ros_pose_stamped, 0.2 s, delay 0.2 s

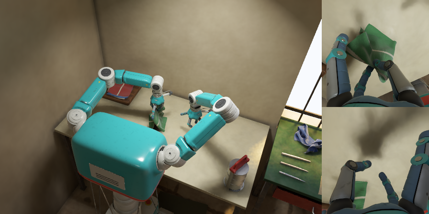R 442 -239 129, -1 -1 -100, -94 35 1, 27, tips 0 -21 123, 97 0 108, 0 20 123, -96 0 109. L 460 5 129, 0 0 -100, 5 -100 0, 0, tips 0 2 122, 75 0 122, 0 -12 122, -75 0 122. Base. Camera -716 -554 1460, 64 29 -71, 41 -91 0
right_pose: {position: {x: 0.4422, y: -0.2390, z: 0.1290}, orientation: {x: 0.568, y: -0.823, z: 0.001, w: 0.006}}
right_gripper: {position: 0.0274}
right_thumb: {thumb_x: 0.0000, thumb_y: -0.0207, thumb_z: 0.1229}
right_index: {index_x: 0.0967, index_y: 0.0000, index_z: 0.1080}
right_middle: {middle_x: 0.0000, middle_y: 0.0202, middle_z: 0.1230}
right_ring: {ring_x: -0.0962, ring_y: 0.0000, ring_z: 0.1086}
left_pose: {position: {x: 0.4604, y: 0.0051, z: 0.1293}, orientation: {x: 1.000, y: 0.026, z: -0.001, w: 0.001}}
left_gripper: {position: 0.0000}
left_thumb: {thumb_x: 0.0000, thumb_y: 0.0015, thumb_z: 0.1222}
left_index: {index_x: 0.0755, index_y: 0.0000, index_z: 0.1217}
left_middle: {middle_x: 0.0000, middle_y: -0.0116, middle_z: 0.1223}
left_ring: {ring_x: -0.0753, ring_y: 0.0000, ring_z: 0.1219}
base: {forward: 0.0000, left: 0.0000, turn_left: 0.000}

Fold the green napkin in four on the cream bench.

right_pose: {position: {x: 0.4421, y: -0.2391, z: 0.1290}, orientation: {x: 0.568, y: -0.823, z: 0.001, w: 0.006}}
right_gripper: {position: 0.0278}
right_thumb: {thumb_x: 0.0000, thumb_y: -0.0203, thumb_z: 0.1227}
right_index: {index_x: 0.0962, index_y: 0.0000, index_z: 0.1082}
right_middle: {middle_x: 0.0000, middle_y: 0.0204, middle_z: 0.1231}
right_ring: {ring_x: -0.0966, ring_y: 0.0000, ring_z: 0.1085}
left_pose: {position: {x: 0.4611, y: 0.0079, z: 0.1598}, orientation: {x: 1.000, y: 0.025, z: -0.001, w: 0.000}}
left_thumb: {thumb_x: 0.0000, thumb_y: -0.0185, thumb_z: 0.1063}
left_index: {index_x: 0.0755, index_y: 0.0000, index_z: 0.1216}
left_middle: {middle_x: 0.0000, middle_y: 0.0183, middle_z: 0.1003}
left_ring: {ring_x: -0.0750, ring_y: 0.0000, ring_z: 0.1221}
